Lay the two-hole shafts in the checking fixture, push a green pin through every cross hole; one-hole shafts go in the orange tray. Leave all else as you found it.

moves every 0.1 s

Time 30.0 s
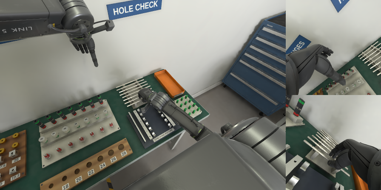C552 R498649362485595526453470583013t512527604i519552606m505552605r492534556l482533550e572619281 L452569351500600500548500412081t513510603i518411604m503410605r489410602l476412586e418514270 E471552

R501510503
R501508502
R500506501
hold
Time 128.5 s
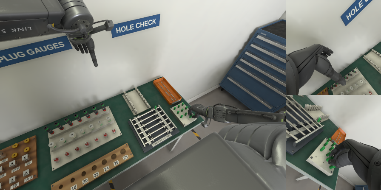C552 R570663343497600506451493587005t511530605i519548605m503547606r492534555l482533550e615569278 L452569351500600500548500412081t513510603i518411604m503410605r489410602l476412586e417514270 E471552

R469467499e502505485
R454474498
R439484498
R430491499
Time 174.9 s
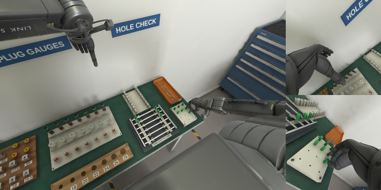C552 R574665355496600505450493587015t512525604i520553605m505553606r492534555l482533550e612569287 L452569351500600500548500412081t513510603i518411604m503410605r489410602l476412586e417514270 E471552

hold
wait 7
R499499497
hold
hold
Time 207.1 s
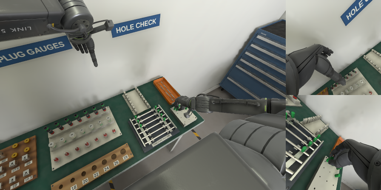C552 R548655349497600506451493587005t511530605i518548605m503547606r492534555l482533550e612569290 L452569351500600500548500412081t513510603i518411604m503410605r489410602l476412586e417514270 E471552

R441498466
R440498465
R439498465
R439498465
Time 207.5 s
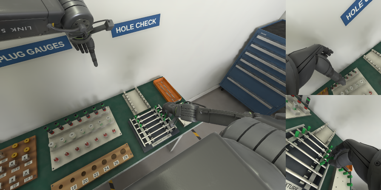C552 R529655338497600506451493587005t511530605i518548605m503547606r492534555l482533550e607585285 L452569351500600500548500412081t513510603i518411604m503410605r489410602l476412586e417514270 E471552

R440499466
R441501466
R444503468
R451506471
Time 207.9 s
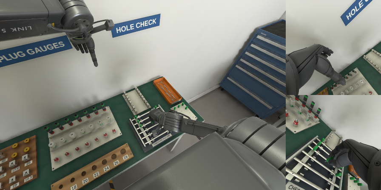C552 R511655328497600506451493587005t511530605i518548605m503547606r492534555l482533550e596602280 L452569351500600500548500412081t513510603i518411604m503410605r489410602l476412586e418514270 E471552

R459509476e467532490
R472509483
R482508489
R491505494
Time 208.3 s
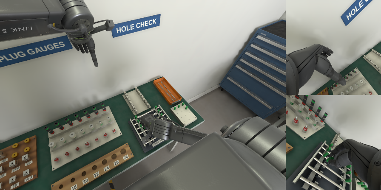C552 R502659323497600506451493587005t511530605i518548605m503547606r492534555l482533550e588611277 L452569351500600500548500412081t513510603i518411604m503410605r489410602l476412586e418514270 E471552

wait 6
R500499500
hold
hold
hold
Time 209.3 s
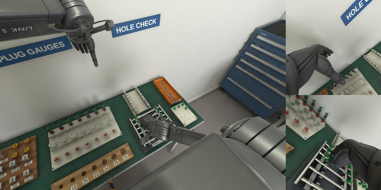C552 R501659323496600506451493587005t511530605i518548605m503547606r492534555l482533550e587612277 L452569351500600500548500412081t513510603i518411604m503410605r489410602l476412586e418514270 E471552

R499502498500500499500
R498504497
R497507496500500498500
R496508497500500497500
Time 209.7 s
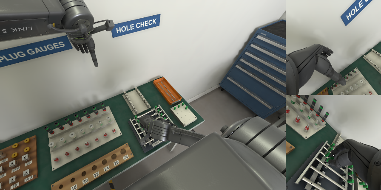C552 R501661322498600506450494587005t511530605i518548605m503547606r492534555l482533550e586612277 L452569351500600500548500412081t513510603i518411604m503410605r489410602l476412586e418514270 E471552

R497508497500500497500
R498506498500500497500
hold
hold
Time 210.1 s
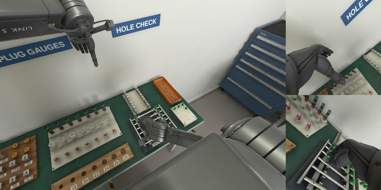C552 R500663322501600505450496587005t511530605i518548605m503547606r492534555l482533550e584614277 L452569351500600500548500412081t513510603i518411604m503410605r489410602l476412586e418514270 E471552

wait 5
R499501499
R499503500
R499504499
R499504499
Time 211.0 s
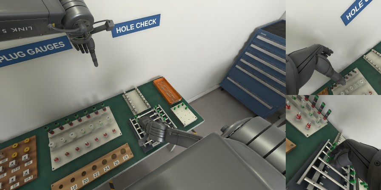C552 R500663322501600505450496587005t511530605i518548605m503547606r492534555l482533550e583614277 L452569351500600500548500412081t513510603i518411604m503410605r489410602l476412586e418514270 E471552

hold
hold
hold
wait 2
R501502499
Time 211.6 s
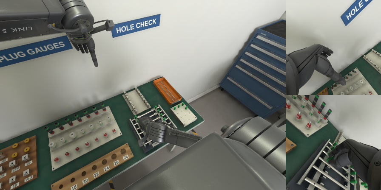C552 R500664322501600505450496587005t511530605i518548605m503547606r492534555l482533550e583614276 L452569352500600500548500412081t513510603i518411604m503410605r489410602l476412586e418514270 E471552

R501504499500500501500
R501507499
R500508499
hold
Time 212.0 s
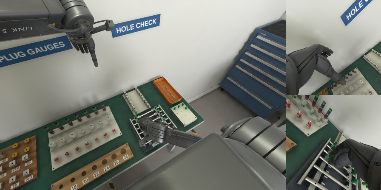C552 R500666322500600505450495587005t511530605i518548605m503547606r492534555l482533550e583614276 L452569352500600500548500412081t513510603i518411604m503410605r489410602l476412586e418514270 E471552

hold
hold
R500501499
hold
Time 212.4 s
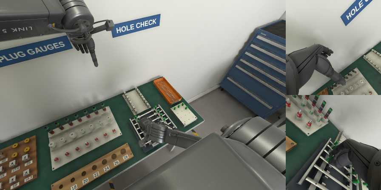C552 R500666322500600505450495587005t511530605i518548605m503547606r492534555l482533550e583614276 L452569352500600500548500412081t513510603i518411604m503410605r489410602l476412586e418514270 E471552

hold
Rt501500500i499500500
Rt499500500i500499500m500499500
Rt500499500i500501500m500501500
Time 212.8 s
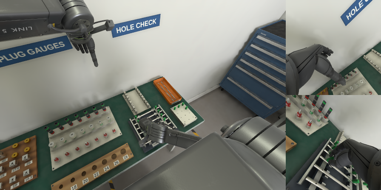C552 R500667322500600505450495587007t511529605i518549606m503547606r492534555l482533550e583614276 L452569352500600500548500412081t513510603i518411604m503410605r489410602l476412586e418514270 E471552

R500498499t500499500i500501500m500502500
R500491498t500498500i500502500m500503500
R502484497501500502500t500497500i500503500m500504500
R507484494504500504500t500497500i500503500m499504500
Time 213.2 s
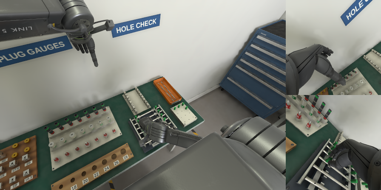C552 R500664322499600506450495587012t511526605i518551606m503551606r492534555l482533550e584614276 L452569351500600500548500412081t513510603i518411604m503410605r489410602l476412586e418514270 E471552

R512490492507500506500t501498500m500503500
R512500492507500506500i501501500m501502500
R509508494t501500500m502501500
R504513496
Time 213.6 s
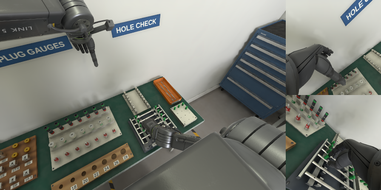C552 R503664320493599512451486586015t512525605i519552606m504553606r492534555l482533550e589611272 L452569352500600500548500412081t513510603i518411604m503410605r489410602l476412586e418514270 E471552

R501515498501500501500i501501500
R500514499
R500512499
Ri501501500
